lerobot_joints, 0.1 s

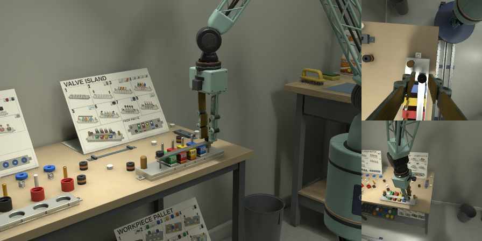R joints 75 23 122 0 35 145, 183 -585 98, 0 0 -100, 64 76 0, 40. Torso joints 21. Base. Camera 1758 -305 621, -93 -23 -28, -23 97 -2
{"j1.pos": 75.4, "j2.pos": 22.7, "j3.pos": 121.6, "j4.pos": 0.2, "j5.pos": 35.4, "j6.pos": 144.5, "grip.pos": 23, "t1.pos": 21.1, "forward.pos": 0.0, "left.pos": 0.0, "turn_left.pos": 0.0}

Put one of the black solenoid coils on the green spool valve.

{"j1.pos": 74.9, "j2.pos": 21.8, "j3.pos": 119.9, "j4.pos": 0.2, "j5.pos": 38.0, "j6.pos": 142.5, "grip.pos": 23, "t1.pos": 21.2, "forward.pos": 0.0, "left.pos": 0.0, "turn_left.pos": 0.0}
